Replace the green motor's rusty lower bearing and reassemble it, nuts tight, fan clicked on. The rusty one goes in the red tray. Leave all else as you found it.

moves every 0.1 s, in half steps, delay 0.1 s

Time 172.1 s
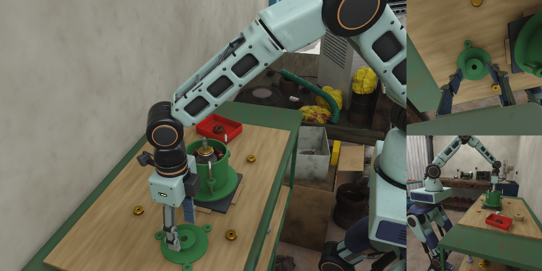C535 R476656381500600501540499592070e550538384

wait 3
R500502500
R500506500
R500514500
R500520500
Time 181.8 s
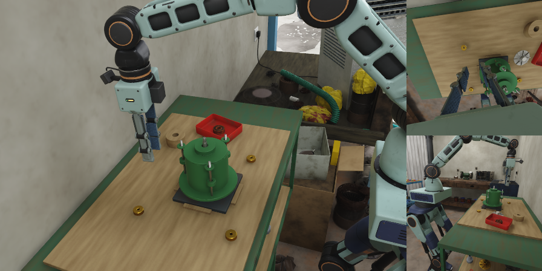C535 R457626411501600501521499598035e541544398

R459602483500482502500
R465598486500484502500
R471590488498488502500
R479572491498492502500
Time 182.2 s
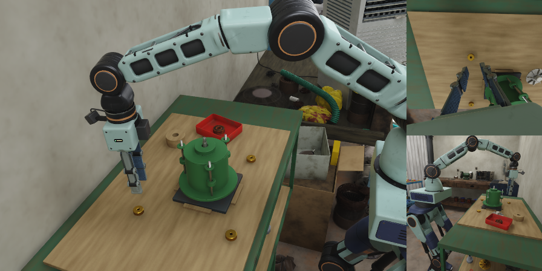C535 R448650407501600501508499600035e532556398

R488548497
R496528498
R500512498
hold
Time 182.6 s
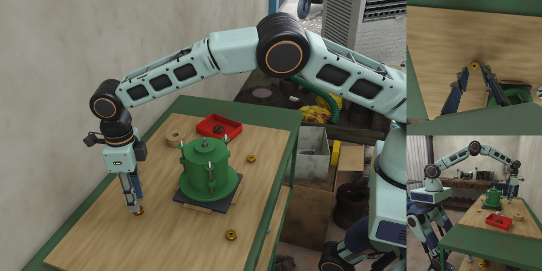C535 R446657407500600500506500600035e530560398

hold
hold
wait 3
R498502502
R498506502
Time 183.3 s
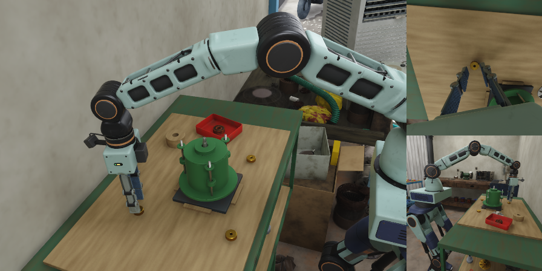C535 R446657407500600500506500600035e530560398

R500512502
R500518500
R500522500e495508490
R500522500e495508490
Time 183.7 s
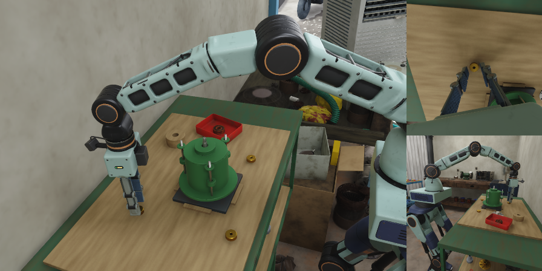C535 R446661407500600500506500600035e529561398

R500514500e498506496
R500506500e498504500
R500502500
R500502500500500500478
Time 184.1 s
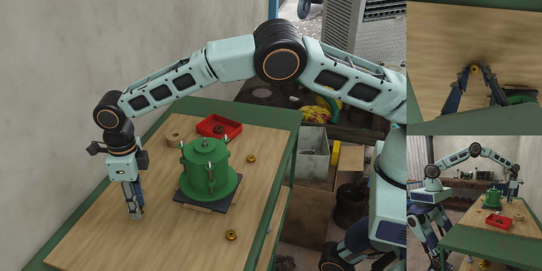C535 R446663407500600500506500600035e529562397

hold
hold
hold
hold
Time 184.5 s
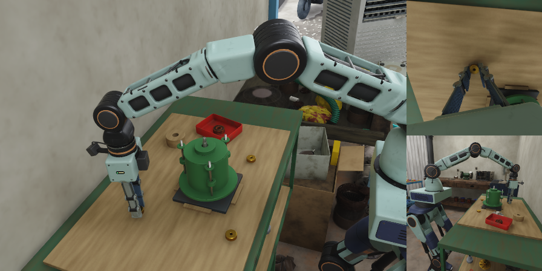C535 R446663407500600500506500600024e529563397

hold
hold
hold
R500490500500478500500
R502478502500454500500
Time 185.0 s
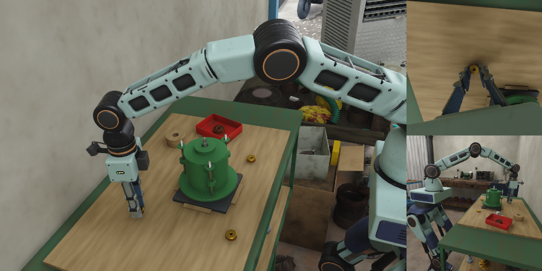C535 R446663407500600500504500600024e529562397

R506460506500428500500
R513448511500408500500
R521436519500398500500
R528432522500396498500
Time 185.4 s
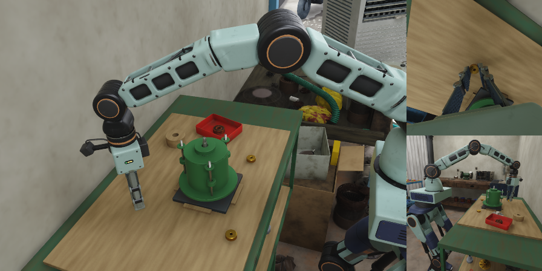C535 R449652409499600501441499580024e533555402

R528428524500396498500
R528430524500398498500
R528430524500396500500
R528430524500398500500
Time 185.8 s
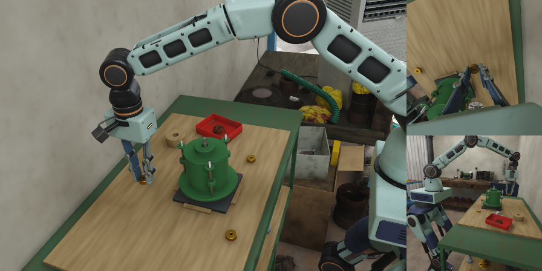C535 R455636414499600500401499515024e541545409

R530430526502396498500
R534436528502396498500
R543450535500396498500
R551464543500402498500
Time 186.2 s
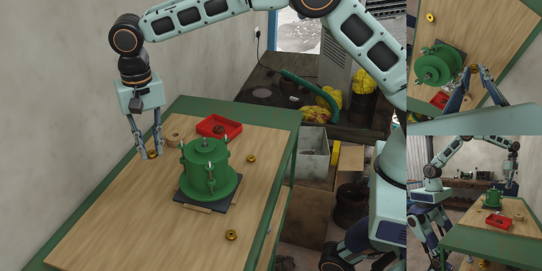C535 R462623421499600501419500441024e550538416

R555478546500418498500
R553490546500440498500
R543506537500468498500
R530516526
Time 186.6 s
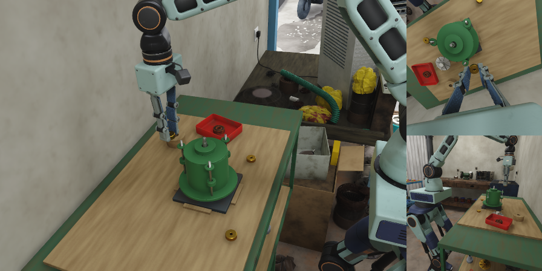C535 R474620430499600501453500411024e560531421

R517520515
R509516507500500500500
R502510502
hold
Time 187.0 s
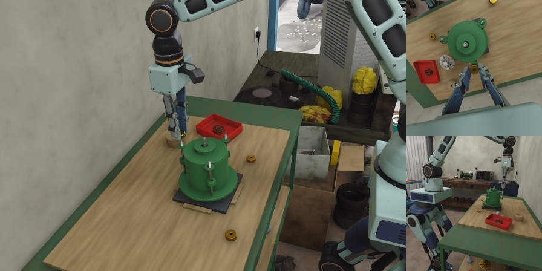C535 R476624432500600501454501411024e561531422

hold
hold
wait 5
R502502498
R502506498
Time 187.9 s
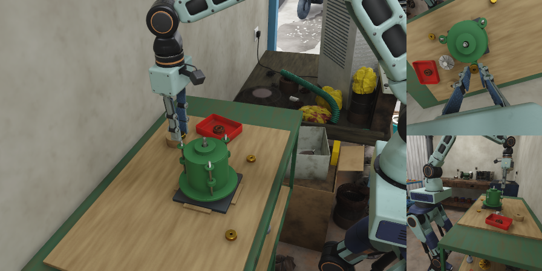C535 R476624432500600501454501411024e561531422

R502510498
R502516500
R500520500
R500524500500508500500
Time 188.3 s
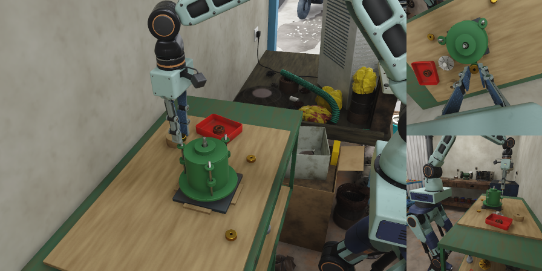C535 R476625432499600501454500411024e561531422

R500526500498550498500
R498526500498596498500
R500516500498616498500e490500473
R502504498500620502500
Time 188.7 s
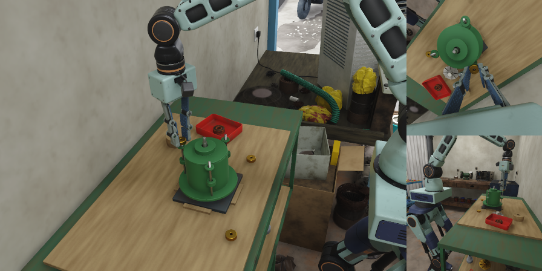C535 R476628432499600500408500461024e560531419

R502504498500620500500
R502504498500620500500
R502504498500620500500
R502504498500620500500
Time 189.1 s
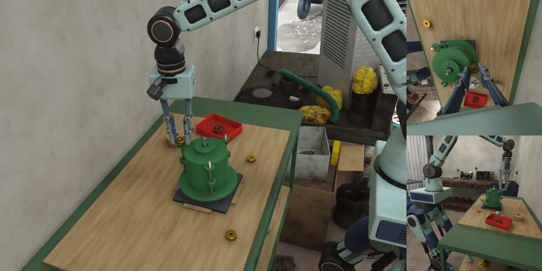C535 R476628432500600501412499548024e559530414

R502504498500620500500
R502504498500620500500
R502504498500620502500
R502504498500622502500
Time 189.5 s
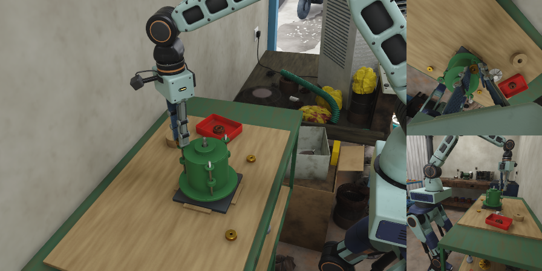C535 R476628432500600501472499596024e558530409

R502504496500620500500
R502504496498620500500
R502504496498622500500e492504470
R502504496500622500500
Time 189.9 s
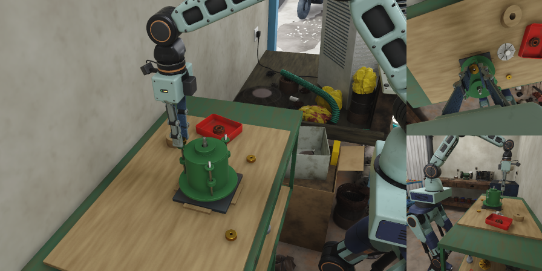C535 R476628432499600501567500574024e556531404

R502504496500620500500
R502504496498618500500
R502504496498618500500
R502504496498620500500
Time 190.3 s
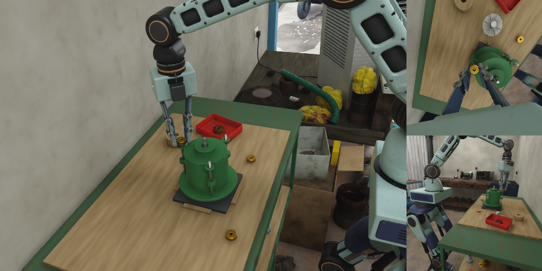C535 R476628432500600501600501494024e555532399

R502504496498620500500
R502504496500620500500
R502504496500620500500
R502504496500620500500e488514467
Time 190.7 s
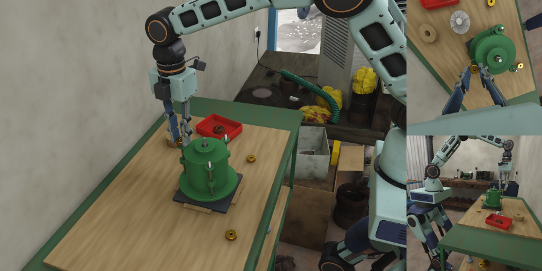C535 R476628432500600501567501426024e553534393

R502506496500622500500
R502506496500614500500
R502504496500572500500
hold
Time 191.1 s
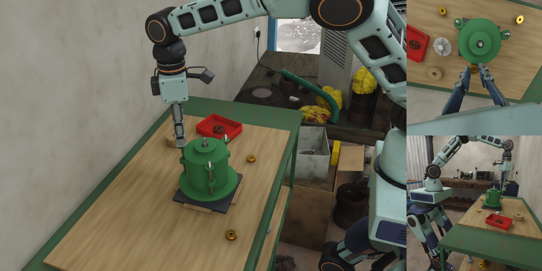C535 R476628432499600501498501400024e551536388

hold
hold
R502504498500450500511
R500504498500400500500
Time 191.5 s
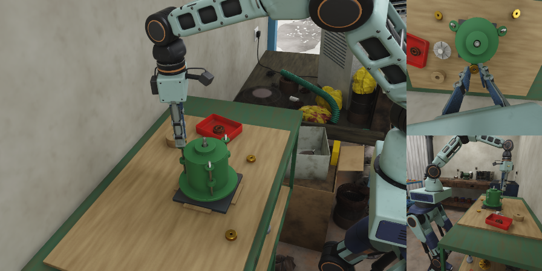C535 R476628432499600501522501402029e551536389

R500504500500380500500
R500500500500382500500
R500498500500382500500
R500498500500380500500
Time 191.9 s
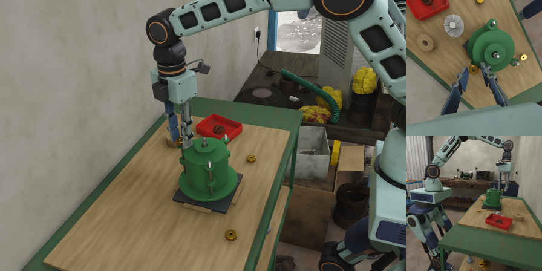C535 R476629432499600501584501446035e553533395

R500498500500382500500
R500500500500380500500
R500500500500382500500
R500500500500382498500
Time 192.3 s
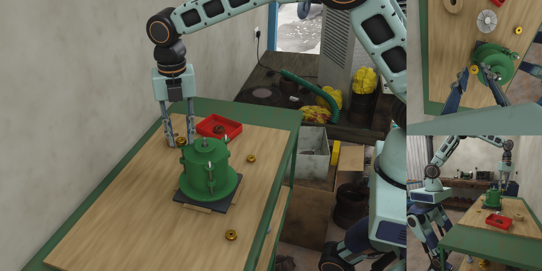C535 R476629432499600501595501532035e555531401

R500498500500380498500
R500498500500382500500e505496516
R500498500500382500500
R500500498500380500500
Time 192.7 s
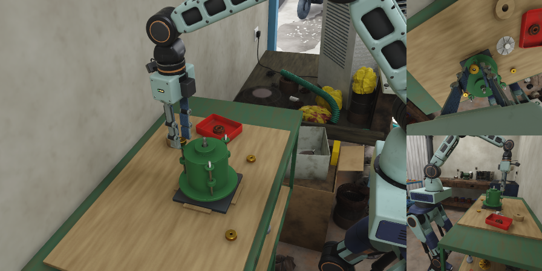C535 R476628432500600501523499597035e557531405

R500500502500382500500
R500500502500382500500
R500500500500380498500
R500500498500378498500
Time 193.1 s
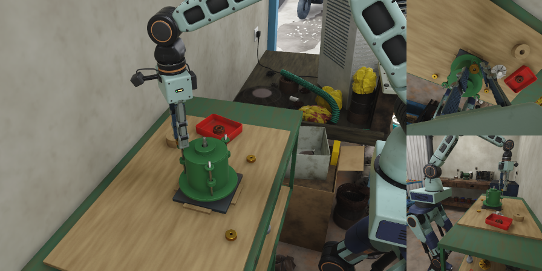C535 R476628432500600501448499585035e558530410

R500500500500380500500
R500500500500380500500
R500500500500380500500
R500500500500380500500
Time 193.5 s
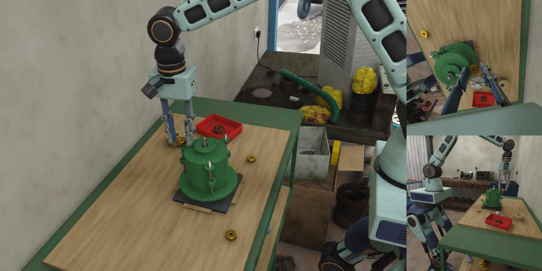C535 R476628432499600501400499501035e559530416

R502500500500382500500
R502500500500380498500
R500500500502380498500
R498498500500398500478
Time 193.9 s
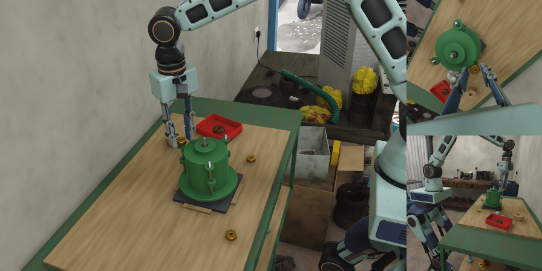C535 R476628432500600501429501430035e560531421

R500498500500480500500
R500500500500570502500
R500500500500612502500
R500500500500620500500e494496470
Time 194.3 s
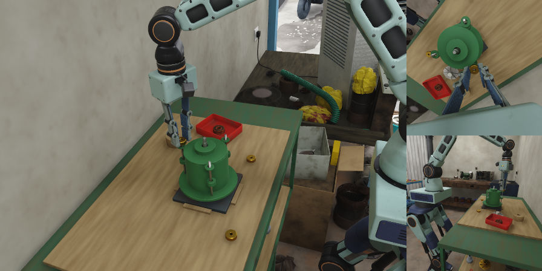C535 R476628432499600501412500452024e560531419

R500500500500618500500
R500500500500620502500
R502500500500622500500
R502500500500620502500
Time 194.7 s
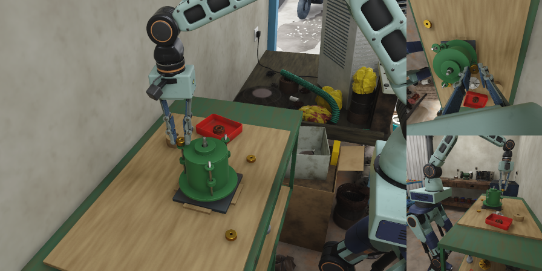C535 R476628432500600501408500538024e558530414

R502500500500620502500
R502500500500618500500
R502500500500620500500
R504500500500618500500
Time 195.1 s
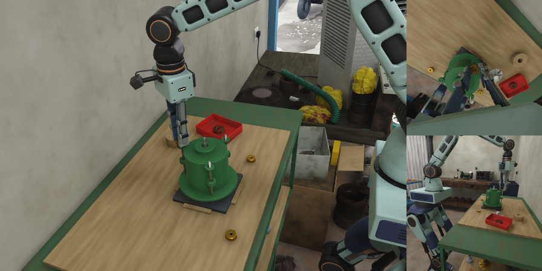C535 R476628432499600501484499599024e558530409

R504502500500618500500
R504502498500618500500e494504470
R504502498500618500500
R504502498500618500500
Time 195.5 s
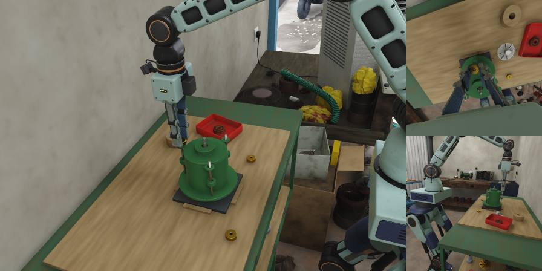C535 R476628432499600501558499581024e556531404

R502502498498620500500
R502502498498620500500
R502502496500620500500
R502502496500616500500
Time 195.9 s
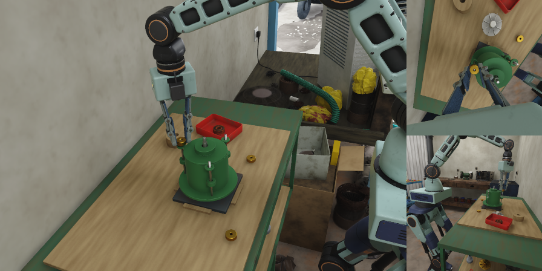C535 R476628432500600501600500505024e554532399

R502502496500620500500
R500502496500620500500
R500502496500620500500e490512467
R500502496500620500500
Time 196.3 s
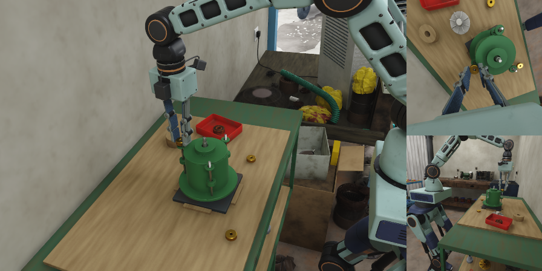C535 R476628432500600501557501418024e553534393

R500502498500622500500
R498502498500612500500
R498502498500568500500
hold
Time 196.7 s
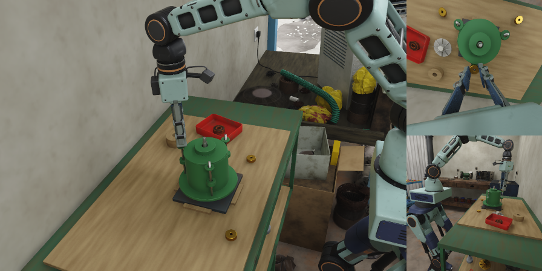C535 R476628432500600501496501400024e551537388

R498502498500504500500
hold
hold
R500502500500448500511
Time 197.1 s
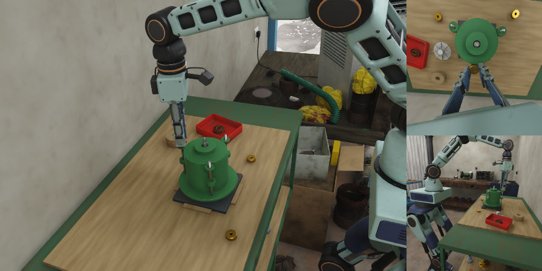C535 R476628432500600501495501400024e550537388

R500502500500398500500
R500502500500378500500
R500500500500382502500
R500498500500382500500
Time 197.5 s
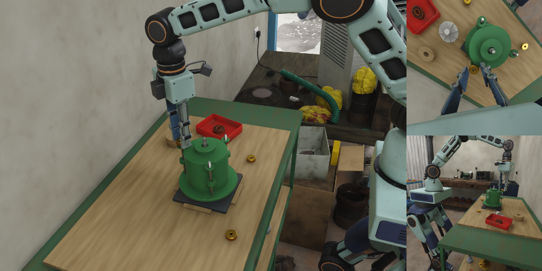C535 R476628432500600501570501429035e553534394

R500498500500382500500
R500500500500380500500
R500500500500380500500
R500498500500382500500
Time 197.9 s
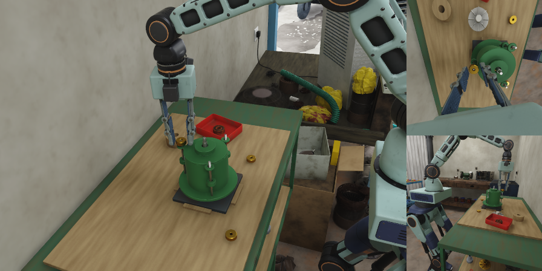C535 R476628432500600501599500511035e555532400

R500500500500382500500
R500500500500380500500e503496518
R500500500500382498500
R500500500500380498500
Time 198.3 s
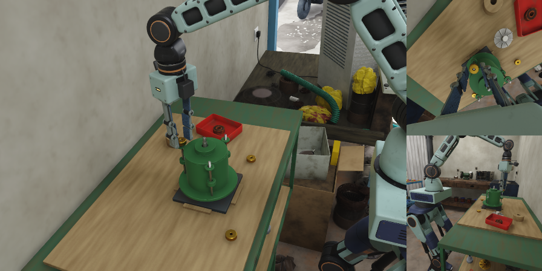C535 R476628432500600501554499584035e556531404

R500500500500380500500
R500498500500382500500
R500500500500382500500
R500500500500380500500
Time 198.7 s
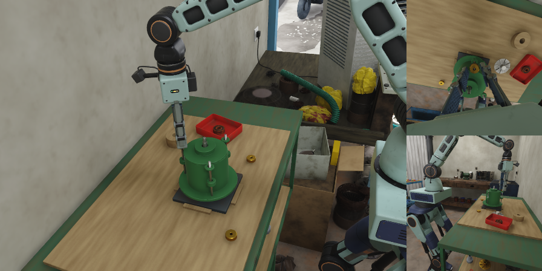C535 R476628432499600501467499594035e558530409

R500500500500382498500
R500500500500382498500
R500502500500380500500
R500500500500382500500
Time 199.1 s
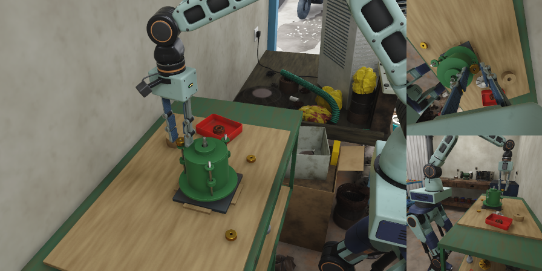C535 R476628432499600501403499523035e559530414

R500498500500380500500
R500500500500380498500
R500502500500398498478
R500500500500480500500
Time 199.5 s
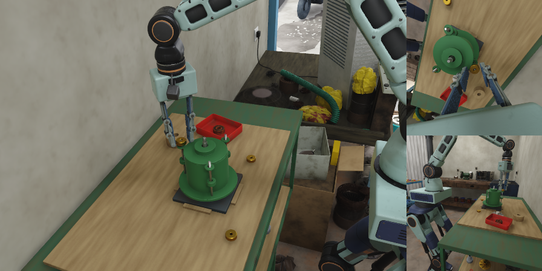C535 R476628432500600501413500451035e559531419

R500500500500570502500
R502500500500612502500
R502500500500620500500e494498468
R502500500500622500500
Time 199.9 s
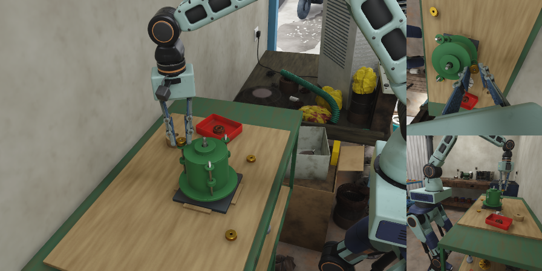C535 R476628432499600500401499517026e559530415

R502500500500620500500
R502500500500620500500
R502500500500618500500
R502500500500622500500
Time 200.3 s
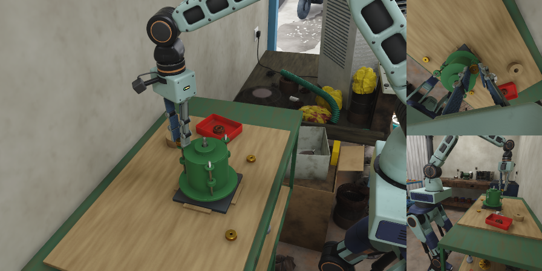C535 R476628432499600501462499592026e558530410

R502500500500620500500
R502500500500620500500
R504500500500618500500
R504500500500620500500
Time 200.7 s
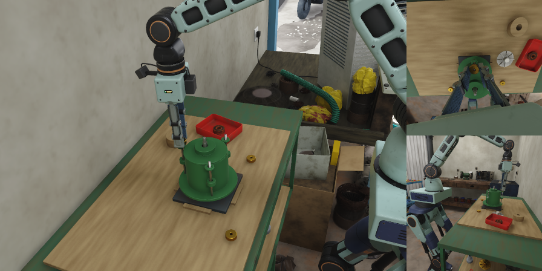C535 R476628432499600501539499592026e557531406

R504500498500620500500
R502500498500620500500
R502500498498620500500e490506471
R502500498498618500500
